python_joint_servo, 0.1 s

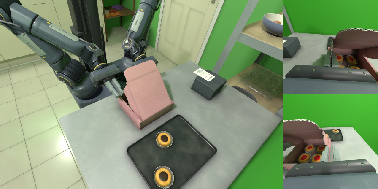R joints -28 -9 16 144 -108 47 115, 392 -118 100, 95 3 -30, 4 -100 3, 13. L joints -50 8 0 136 -111 57 124, 423 59 100, 96 -3 -27, -3 -100 -1, 2. Torso joints 311. Base. Camera 750 -317 524, -51 46 -72, 61 79 7
right.servo_j([-0.488, -0.151, 0.280, 2.514, -1.892, 0.826, 2.001])
right.gripper.move(0.013)
left.servo_j([-0.870, 0.135, 0.006, 2.376, -1.942, 0.995, 2.159])
left.gripper.move(0.002)
torso.move(0.311)
base.move(0.000, 0.000, 0.000)

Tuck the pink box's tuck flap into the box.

right.servo_j([-0.440, -0.330, 0.101, 2.500, -1.864, 0.478, 1.720])
right.gripper.move(0.025)
left.servo_j([-0.866, 0.139, 0.003, 2.368, -1.932, 0.983, 2.152])
left.gripper.move(0.001)
